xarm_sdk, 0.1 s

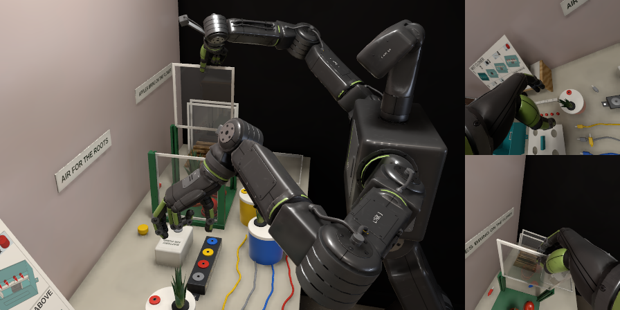R 576 -366 473, 35 -19 -92, -7 -98 18, 0, tips 15 41 123, 24 52 125, 6 53 125, -10 43 56, -22 42 50. L 436 306 328, -1 0 -100, -94 -34 1, 73, tips 15 -3 124, 24 -91 125, 6 -91 125, -10 -40 66, -22 -40 59. Base. Camera 222 964 835, 16 -88 -44, -98 -19 2
right.set_servo_cartesian([576.3, -366.1, 472.7, 169.0, -21.2, -0.1])
right.set_gripper_position(0)
right.move_thumb(15.1, 40.6, 123.3)
right.move_index(24.1, 52.5, 125.1)
right.move_middle(6.2, 53.2, 124.6)
right.move_ring(-9.8, 42.6, 55.9)
right.move_little(-22.0, 41.7, 50.5)
left.set_servo_cartesian([435.8, 306.0, 328.2, 179.3, 0.5, -70.2])
left.set_gripper_position(643)
left.move_thumb(15.1, -3.1, 124.2)
left.move_index(23.7, -90.6, 125.3)
left.move_middle(6.1, -90.7, 125.3)
left.move_ring(-10.0, -40.2, 66.3)
left.move_little(-21.7, -39.6, 59.1)
base.move(0.0, 0.0, 0.0)

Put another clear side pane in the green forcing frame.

right.set_servo_cartesian([575.8, -366.9, 468.0, 169.2, -21.0, -0.4])
right.move_thumb(21.1, 81.7, 97.3)
right.move_index(17.1, 28.9, 111.3)
right.move_middle(4.2, 32.4, 111.1)
right.move_ring(-9.9, 42.4, 56.0)
right.move_little(-21.5, 41.3, 50.7)
left.set_servo_cartesian([435.7, 306.2, 328.2, 179.3, 0.5, -70.2])
left.set_gripper_position(645)
left.move_thumb(15.2, -3.2, 124.2)
left.move_index(23.6, -90.7, 125.3)
left.move_middle(6.1, -90.8, 125.3)
left.move_ring(-10.0, -40.2, 65.6)
left.move_little(-21.6, -39.7, 58.9)
